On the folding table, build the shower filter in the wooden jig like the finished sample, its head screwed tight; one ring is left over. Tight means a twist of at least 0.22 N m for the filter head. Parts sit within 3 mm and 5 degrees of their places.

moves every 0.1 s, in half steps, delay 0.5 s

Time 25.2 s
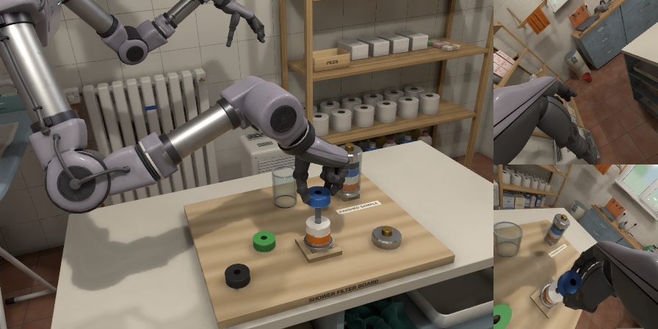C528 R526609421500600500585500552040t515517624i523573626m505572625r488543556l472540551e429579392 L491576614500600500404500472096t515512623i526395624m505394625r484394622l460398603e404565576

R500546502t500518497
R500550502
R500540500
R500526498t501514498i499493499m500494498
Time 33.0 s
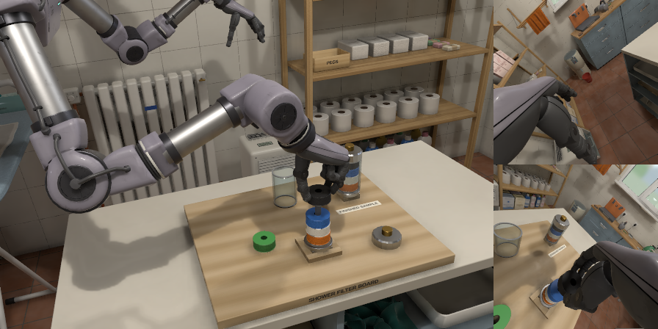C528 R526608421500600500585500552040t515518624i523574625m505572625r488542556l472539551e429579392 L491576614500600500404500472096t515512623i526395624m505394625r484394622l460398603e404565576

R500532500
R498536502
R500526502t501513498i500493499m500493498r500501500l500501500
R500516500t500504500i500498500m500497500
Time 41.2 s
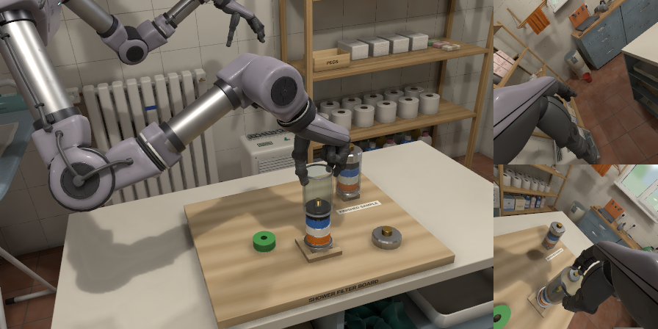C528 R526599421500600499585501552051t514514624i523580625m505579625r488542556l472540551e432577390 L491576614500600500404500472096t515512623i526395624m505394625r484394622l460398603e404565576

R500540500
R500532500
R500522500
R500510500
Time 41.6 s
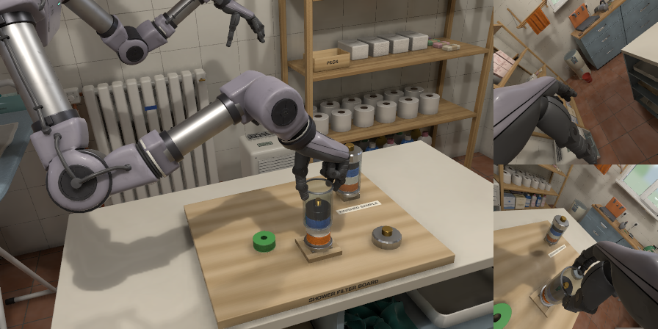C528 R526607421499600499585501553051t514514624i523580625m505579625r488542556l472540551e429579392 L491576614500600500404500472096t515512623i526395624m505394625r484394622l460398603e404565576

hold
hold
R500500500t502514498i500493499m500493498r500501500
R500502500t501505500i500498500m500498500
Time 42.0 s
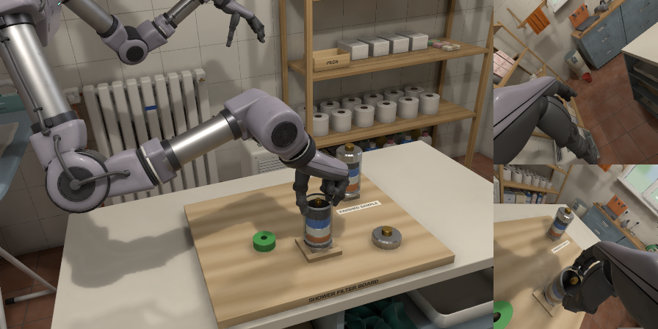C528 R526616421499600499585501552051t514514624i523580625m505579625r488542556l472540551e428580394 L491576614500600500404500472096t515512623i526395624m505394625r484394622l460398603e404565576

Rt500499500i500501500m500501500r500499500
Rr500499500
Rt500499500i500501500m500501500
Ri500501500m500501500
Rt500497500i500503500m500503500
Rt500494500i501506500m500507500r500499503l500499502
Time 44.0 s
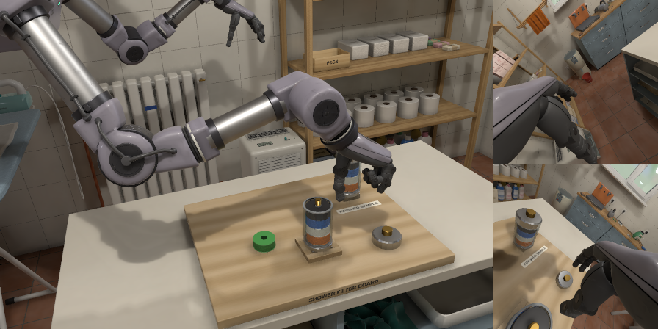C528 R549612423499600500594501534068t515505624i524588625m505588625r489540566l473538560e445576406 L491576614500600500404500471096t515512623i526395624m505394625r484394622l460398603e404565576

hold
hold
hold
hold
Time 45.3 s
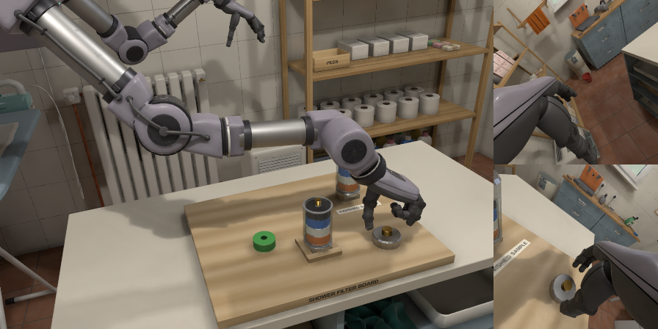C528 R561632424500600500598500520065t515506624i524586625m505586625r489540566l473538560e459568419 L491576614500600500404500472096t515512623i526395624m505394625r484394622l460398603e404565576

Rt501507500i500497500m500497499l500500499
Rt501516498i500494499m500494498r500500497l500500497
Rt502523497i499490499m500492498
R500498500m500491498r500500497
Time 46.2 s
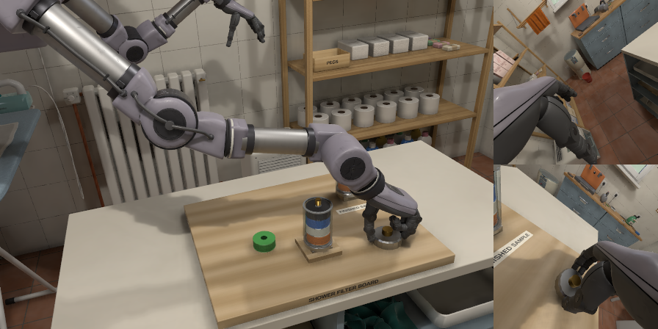C528 R562638424500600500598500520051t515513624i523579625m505578625r489540564l473538557e461567420 L491576614500600500404500472096t515512623i526395624m505394625r484394622l460398603e404565576

R450416495500482500500r500501497l500501498
R435422496502482500500
R426430494502480502500
R419442494500480502500t503522496r500501499l500501498
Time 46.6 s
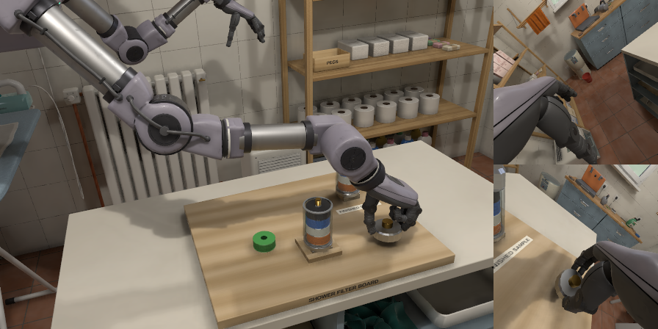C528 R560631424500600500597500523051t514513624i523579626m505578625r489540560l473538555e458569418 L491576614500600500404500472096t515512623i526395624m505394625r484394622l460398603e404565576

R415450495500482502500
R415470495502484502500
R426490494502486502500
R452512495502490502500
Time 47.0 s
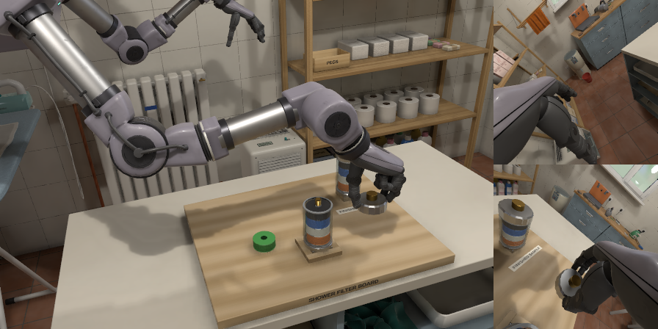C528 R550614423501600500594499535051t514513624i523579626m505578626r488541557l473538553e448575409 L491576614500600500404500472096t515512623i526395624m505394625r484394622l460398603e404565576

R476524499502492502500
R492518500
R498506500
hold
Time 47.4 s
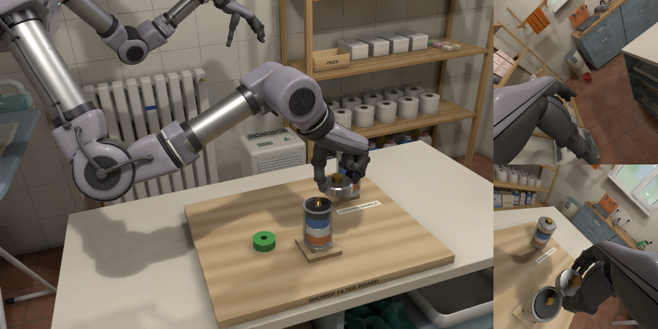C528 R535604422501600499589500546051t515513624i523579626m505578626r488542556l472539551e436578397 L491576614500600500404500472096t515512623i526395624m505394625r484394622l460398603e404565576

hold
R500502500
R498504498
R498506498
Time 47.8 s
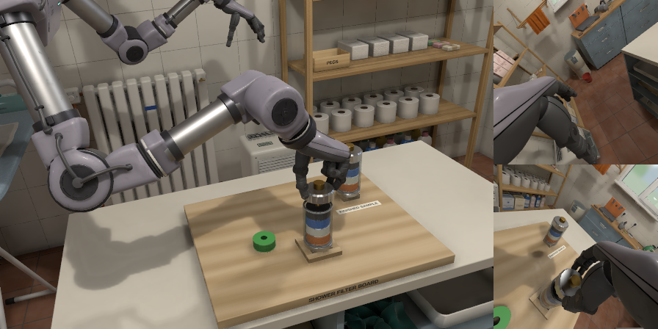C528 R526607422500600500585500552051t515513624i523579626m505578626r488542556l472539551e430579392 L491576614500600500404500472096t515512623i526395624m505394625r484394622l460398603e404565576

R500506498
R500508500
R500510500
R500510500
R500510500t501521497r500501499l500501500
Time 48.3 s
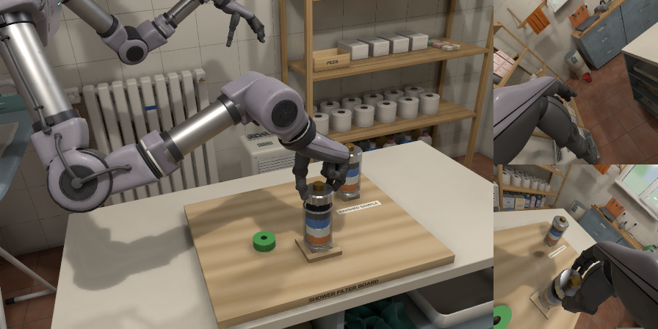C528 R526607422499600500585500552051t515513624i523579626m505578626r488542556l472539551e430579392 L491576614500600500404500472096t515512623i526395624m505394625r484394622l460398603e404565576

hold
R500498500
R498498500
hold
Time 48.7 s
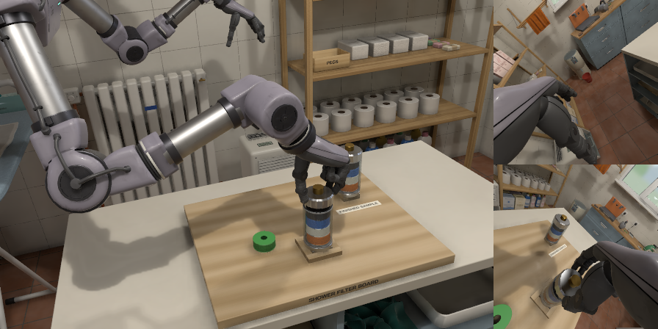C528 R526609421499600500585500552051t515513624i523579626m505578626r488542556l472539551e429579392 L491576614500600500404500472096t515512623i526395624m505394625r484394622l460398603e404565576

hold
hold
hold
R498502500498540500500
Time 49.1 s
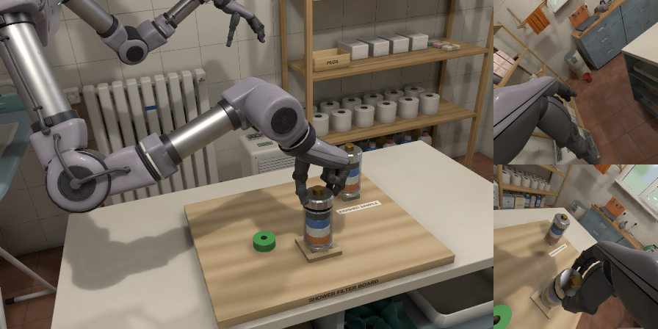C528 R526610421500600500585500552051t515513624i523579626m505578625r488543555l472540551e429579392 L491576614500600500404500472096t515512623i526395624m505394625r484394622l460398603e404565576

R498502500498580500500
R497502503500598498500
R500502500500600498500
R500502500498602500500
R500502500498600502500
R500502502498600500500t503520497i499490498m500490497
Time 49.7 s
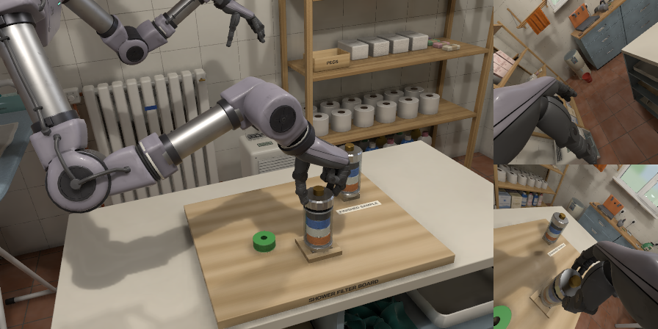C528 R526610421500600500590500543051t514513624i523579626m505578625r488543555l472540551e428580395 L492576614500600500404500472096t515512623i526395624m505394625r484394622l460398603e404565576

R500502502498602500500
R500502502500602500500
R502500500500602500500
R502500502500602500500
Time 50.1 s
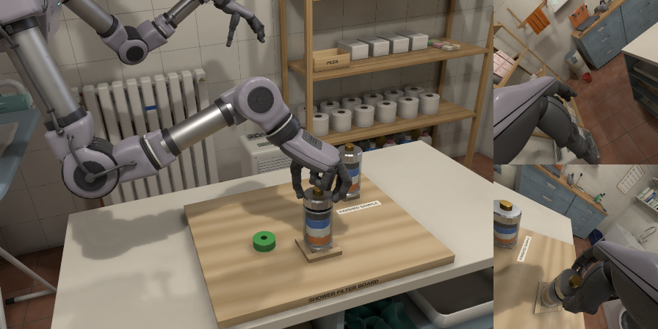C528 R526610421500600500596500473051t514513624i523579626m505578625r488543555l472540551e425585417 L491576614500600500404500472096t515512623i526395624m505394625r484394622l460398603e404565576

R502500502498594500500t502516499i499493500m500493499
R502500500498562502500t501505500i500498500m500498500
R500500500500526502500t500499500i500501500m500501500
R500502500500500500500
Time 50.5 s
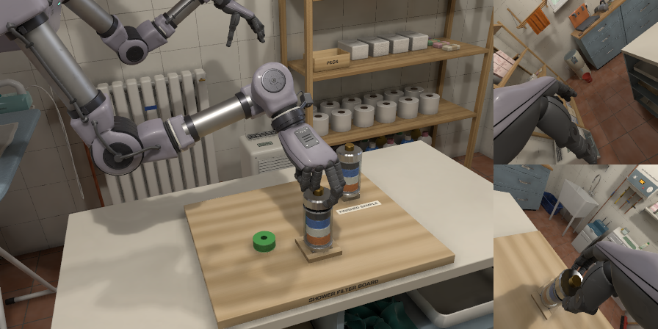C528 R526610421500600500555500416051t514512624i523578625m505578625r488543555l472540551e433582431 L491576614500600500404500472096t515512623i526395624m505394625r484394622l460398603e404565576

R500500500500482500500t501499500i500501500
R500500500500448500500i500501500m500501500
R500500500500416500500t500497500i500503500m500502500
R498502500500400500500m500503500
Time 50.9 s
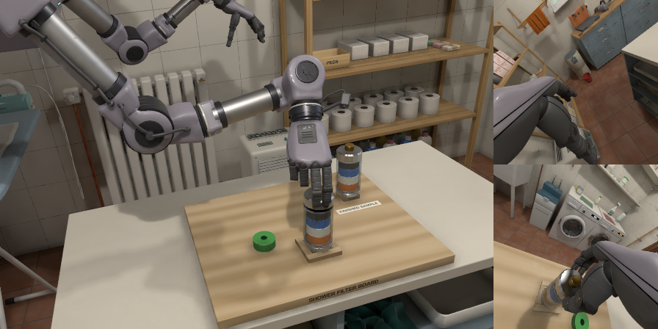C528 R526610421501600500499500400051t514512624i523579625m505578625r488543555l472540551e446575437 L491576614500600500404500472096t515512623i526395624m505394625r484394622l460398603e404565576

R500500500500396500500t500498500m500502500
R500498498500398500500t500501500m500502500r500499502l500499502
R500498498500398498500r500498506l500499504
R500500498500396498500t501502500r500497507l500499504
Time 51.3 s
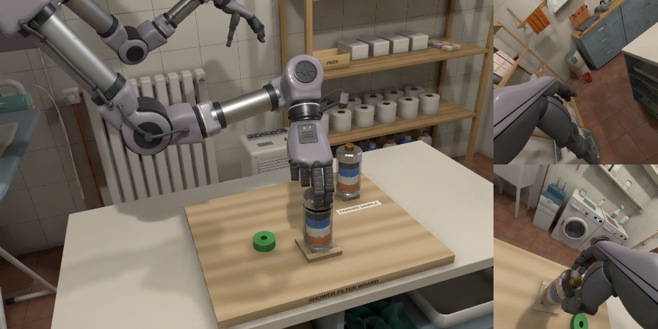C528 R526610421500600500511500401055t514510624i524580625m505580625r488543555l472540551e443576436 L492576614500600500404500472096t515512623i526395624m505394625r484394622l460398603e404565576

R500500500500398500500r500498507l500499505
R502500502500398500500r500499505l500499504
R502498500502398500500t500501500l500499504
R500500500502396500500r500500502l500499502
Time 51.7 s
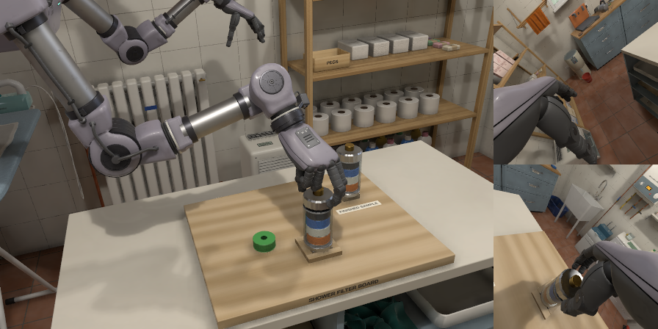C528 R526610421499600500574500433060t514508624i524583625m505582625r488543556l472540551e429583428 L491576614500600500404500472096t515512623i526395624m505394625r484394622l460398603e404565576

R500498500502398500500
R500500500503398503500
R500498498503396503500
R502498498502400502500
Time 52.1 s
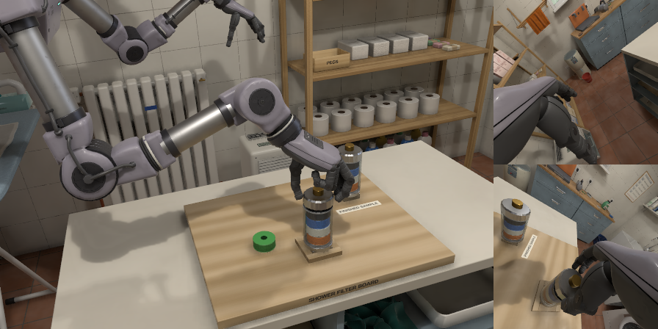C528 R526610421500600499600500492059t515509624i524583625m505583625r489540563l473539556e424584409 L491576614500600500404500472096t515512623i526395624m505394625r484394622l460398603e404565576

R500498500502398502500
R500498500502398502500
R500498500502404502500t500502500i500498500m500498500
R500498502502434502500t500505500i500499500m500495500
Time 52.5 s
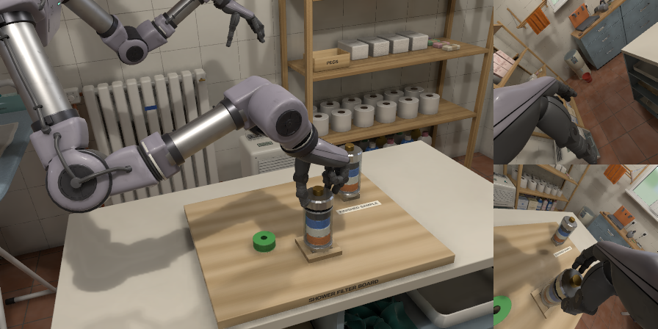C528 R526610422501600498578500563058t515510624i524583625m505583625r489540566l473538559e432577389 L491576614500600500404500472096t515512623i526395624m505394625r484394622l460398603e404565576

R500498502502468502500t500505500
R498500498500490502500t500505500i500501500m500495500
Rt500503500i500498500m500499500
Rt501510499i500494500m500495499r500500498l500500499
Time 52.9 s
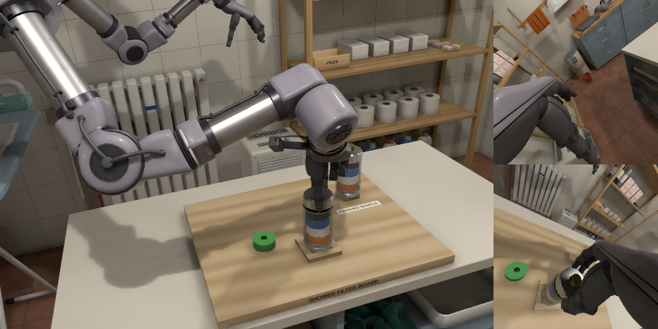C528 R526610421501600499515501599058t515510624i524583625m505583625r489540566l473538559e447570390 L491576614500600500404500471096t515512623i526395624m505394625r484394622l460398603e404565576

Rt501517498i499490500m500491498r500500497l500500497
R500500500500508500500t501519497i499490499m500490497
R500500500500546500500t501519497i499490499m500489498r500500497
R498500500500588500500i499490499r500500497l500500498
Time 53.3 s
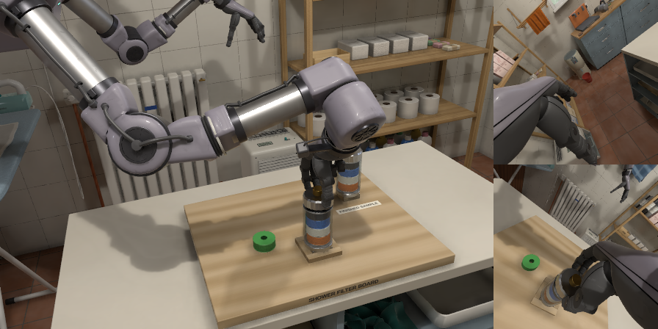C528 R526610421501600500475500597053t515513624i524583625m505580625r489540566l473538559e455567396 L491576614500600500404500472096t515512623i526395624m505394625r484394622l460398603e404565576

R497500497500608500500t502519497l500500498
R498500500500614500500r500500497l500500498
R498500502502616498500l500501498
R498500502502616498500r500501497l500501498
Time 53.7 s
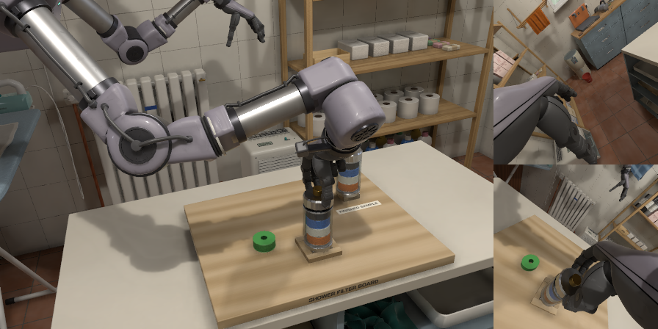C528 R526610421501600500481500598050t514514624i524581626m505579625r489540563l473538556e455567396 L491576614500600500404500472096t515512623i526395624m505394625r484394622l460398603e404565576

R498500502500616498500
R500500502500614498500
R500500502498616498500t503519497r500501499l500501498
R500500502498616500500
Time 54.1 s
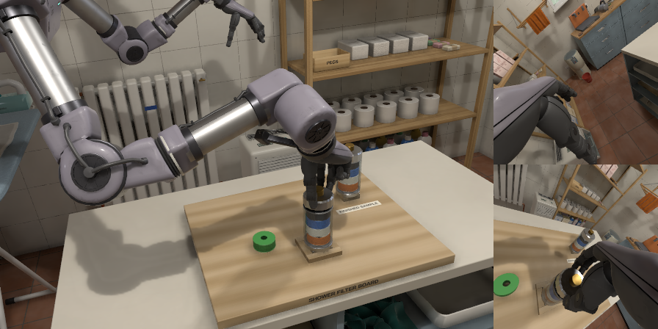C528 R526610421500600499546501589050t514515624i524580625m505579625r489540560l473538554e438573387 L491576614500600500404500472096t515512623i526395624m505394625r484394622l460398603e404565576

R499498504498616500500
R500498502498618500500r500501499l500501500
R502500502498616500500
R502500502498618500500
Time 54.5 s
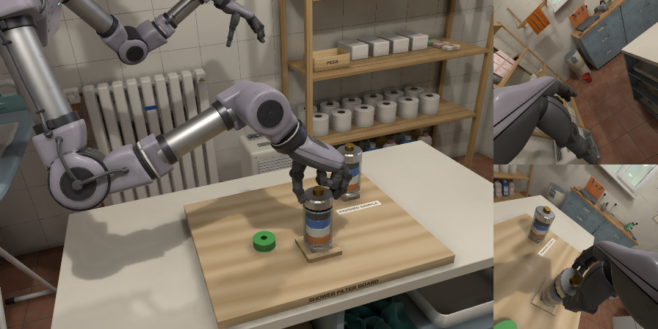C528 R525610421500600501599500516050t514515624i524580626m505579625r488541557l473539552e425582400 L491576614500600500404500472096t515512623i526395624m505394625r484394622l460398603e404565576

R501498504498614500500
R502498502498608500500t502515498i499493499m500493498
R502498502498572500500t501505500i500498500m500497500
R502498500498530502500t500499500i500501500m500501500
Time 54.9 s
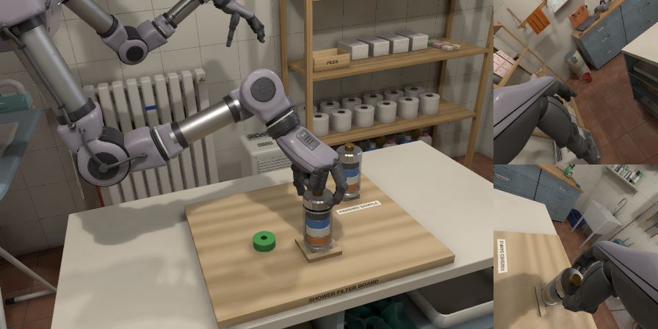C528 R525610421500600501578501438050t515514624i524580626m505579625r488542556l472540551e427584424 L491576614500600500404500472096t515512623i526395624m505394625r484394622l460398603e404565576

R500498498500500502500
R500500498500480502500t500499500i500501500m500501500
R500500498500444500500i500501500
R502500500500410500500t500498500i500503500m500503500
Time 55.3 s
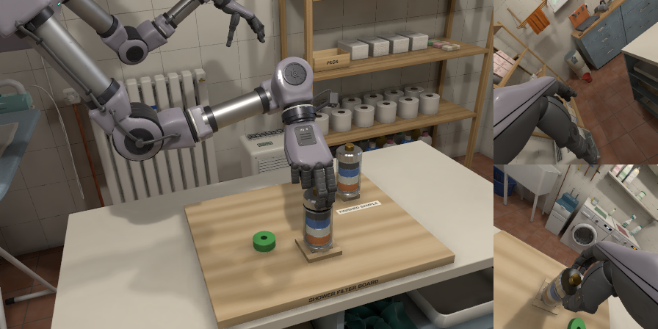C528 R525610422501600501519501402050t514514624i524580626m505579625r488543556l472540551e441578435 L491576614500600500404500472096t515512623i526395624m505394625r484394622l460398603e404565576

R498502498500392500500t500498500i500502500
R500500498500388500500i500501500
R500500498500388498500r500499502l500499502
R500500500500390498500r500499504l500499503
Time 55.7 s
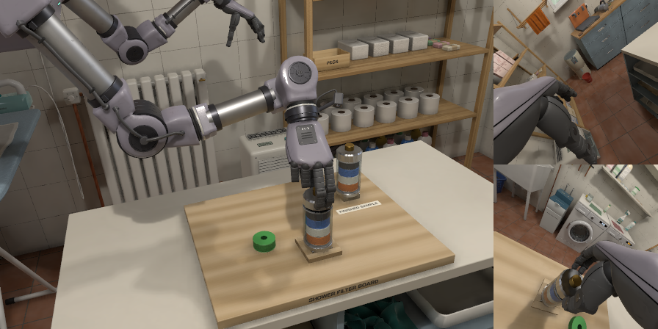C528 R526610422500600500516500401055t514512624i524582626m505581626r488543556l472540551e443577436 L491576614500600500404500472096t515512623i526395624m505394625r484394622l460398603e404565576

R500500500500388498500
R502498500500388500500r500499504l500499503
R500498500500386500500r500499504l500499503
R500498500502388500500
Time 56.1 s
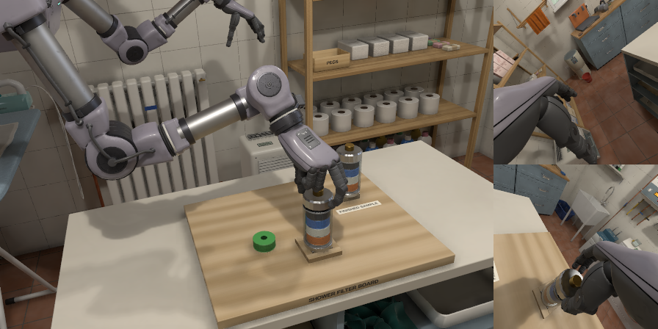C528 R526610421499600500580500441059t514510624i524584626m505583626r488543556l472540551e429583428 L491576614500600500404500472096t515512623i526395624m505394625r484394622l460398603e404565576

R500498500504386501500
R500498500503390503500t501501500i500499500r500500502l500499502
R500500500502390502500r500500502
R500498500502388500500r500500502l500499502
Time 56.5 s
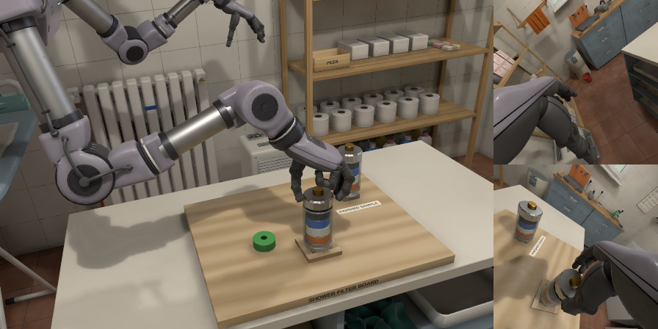C528 R526610421500600498599500516059t514509624i524584626m505584626r488541561l473539555e425584407 L491576614500600500404500472096t515512623i526395624m505394625r484394622l460398603e404565576

R500498500502388500500
R500498500502394502500t500502500i500499500m500498500r500500501l500500501
R502496502502428502500t500505500i500495500m500495500
R500496502502466502500m500495500
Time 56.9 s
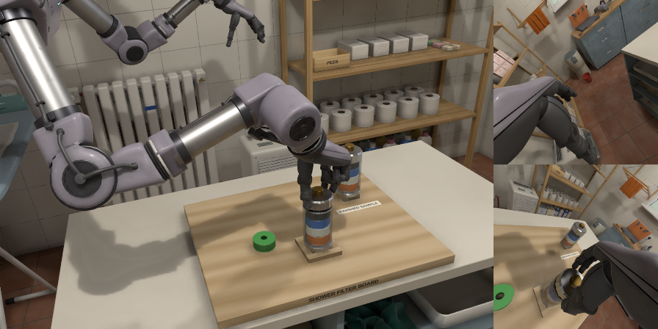C528 R526610421500600498556501583059t515510624i524584626m505584626r489540564l473538557e434576388 L491576614500600500404500472096t515512623i526395624m505394625r484394622l460398603e404565576

Rt499500500i500495500m500494500
R500500500500498502500t500501500i500499500m500499500
Rt501508500i500497500m500496499r500500499l500500499
Rt502517498i500494499m500494498r500500497l500500498
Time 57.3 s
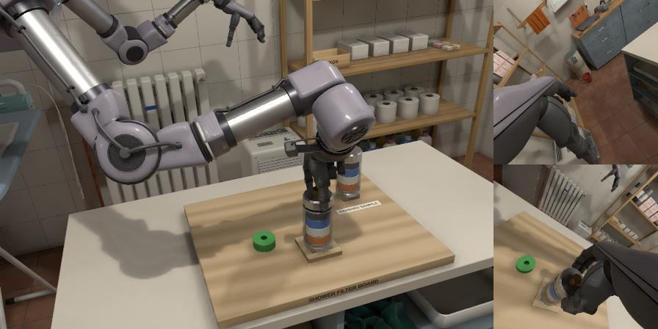C528 R526610422501600500483500599057t515511624i524583626m505583626r489540565l473537559e451569393 L491576614500600500404500471096t515512623i526395624m505394625r484394622l460398603e404565576

Rt502521497i499491499m500491498l500500497
R500500500500520500500t501519497i499490499m500491498r500500497
R500500500500564500500t501519497i499489499m500489498r500500497l500500498
R498502498500600500500l500500498
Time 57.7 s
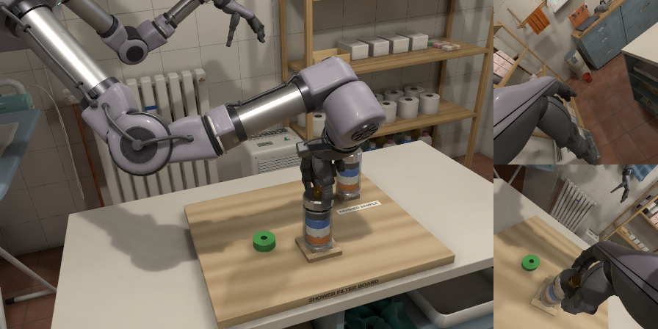C528 R526610422501600500475500597054t515511624i524580626m505579626r489540566l473537559e455567396 L491576614500600500404500472096t515512623i526395624m505394625r484394622l460398603e404565576

R498502498500612500500r500500497l500500498
R500500500500614498500t502519497r500501497l500500498
R500500500500616498500
R500500500500616498500r500501497l500501498
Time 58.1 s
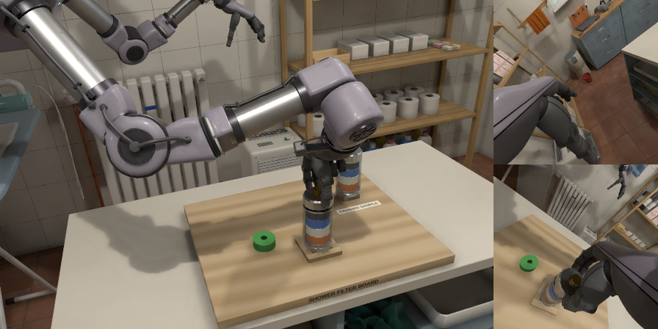C528 R526610422500600500487500599051t515514624i524580626m505579625r489541562l473537556e454567396 L491576614500600500404500472096t515512623i526395624m505394625r484394622l460398603e404565576

R500500500500618498500
R500500500500618498500
R500500500498616498500t503520497m500491498r500501499l500501499
R500500500498616500500
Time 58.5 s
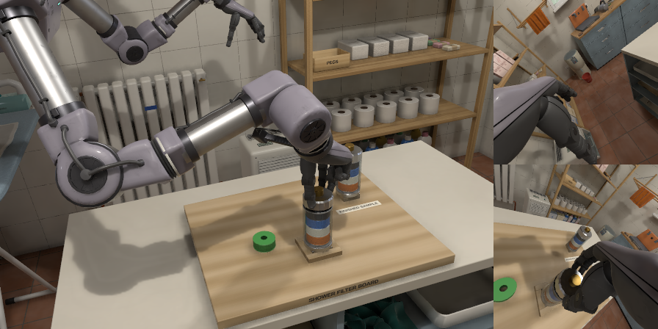C528 R526610421500600499561501579050t514513624i523580626m505578626r488541559l473537554e437574387 L491576614500600500404500472096t515512623i526395624m505394625r484394622l460398603e404565576

R500500502498616500500
R502500502498616500500
R502500502498614500500l500501499
R502500500498614502500
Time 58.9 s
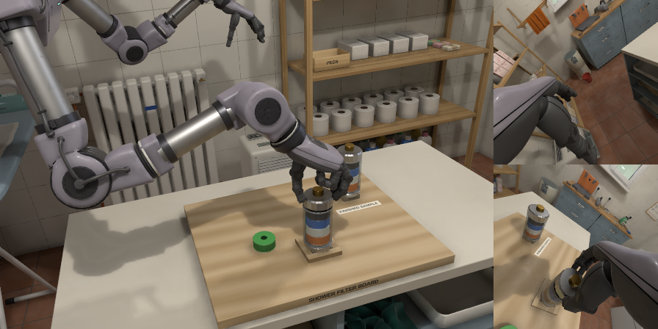C528 R526610421500600501600500508051t514513624i523579626m505578626r488542556l473538552e425583402 L491576614500600500404500472096t515512623i526395624m505394625r484394622l460398603e404565576

R500500500498614502500
R500500500498596502500t501512499i500495499m500495499
R500500500498554502500t500501500i500499500m500499500l500499501
R500500500498516502500t500499500i500501500m500501500
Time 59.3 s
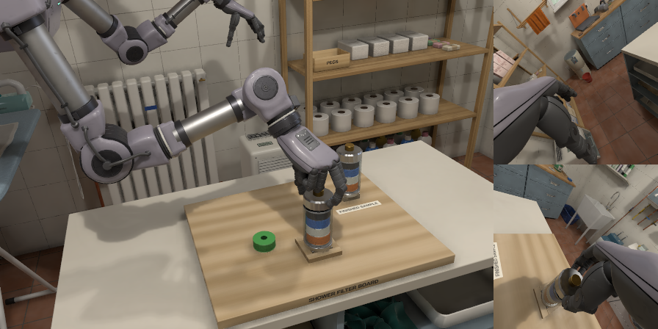C528 R525610421500600501572500431051t515513624i523579626m505578626r488543556l472539552e428584426 L491576614500600500404500472096t515512623i526395624m505394625r484394622l460398603e404565576

R500500500500494500500
R500500500500466500500t501500500i500501500m500501500
R500500500500428500500t501500500i500502500m500501500
R500502500500402500500t500498500i500503500m500503500
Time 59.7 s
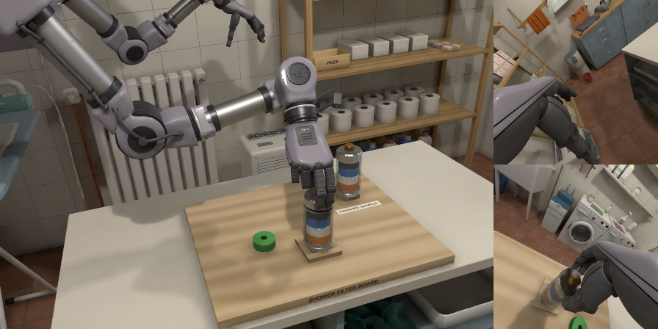C528 R526610421501600500509500400051t515513624i523580625m505578626r488543556l472540551e442577436 L491576614500600500404500472096t515512623i526395624m505394625r484394622l460398603e404565576

R500500498500390500500m500503500
R500498498498390500500
R500500500500386500500m500502500r500499502l500500501
R500500500500386500500t500501500r500498504l500499503
